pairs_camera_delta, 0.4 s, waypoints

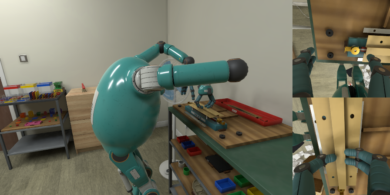R 357 65 1007, 4 96 28, 97 -11 23, 17, tips 0 -19 130, 12 15 131, -12 15 131. L 299 -16 1177, 4 96 28, 25 26 -93, 126, tips 0 73 146, 12 -73 147, -12 -72 147. Base. Camera 1280, -4 -96 -28

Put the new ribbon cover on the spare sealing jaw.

R: position x=-7 y=+2 z=-2 rotation rx=+0.1 ry=+0.3 rz=+0.6 grip=-15 thumb thumb_x=+0 thumb_y=+8 thumb_z=-5 index index_x=+0 index_y=-7 index_z=-4 middle middle_x=+0 middle_y=-6 middle_z=-3 | L: position x=+0 y=+0 z=+0 thumb thumb_x=+0 thumb_y=+1 thumb_z=-1 index index_x=+0 index_y=+0 index_z=+0 middle middle_x=+0 middle_y=+0 middle_z=+0 | base forward=+0 left=+0 turn_left=+0.0
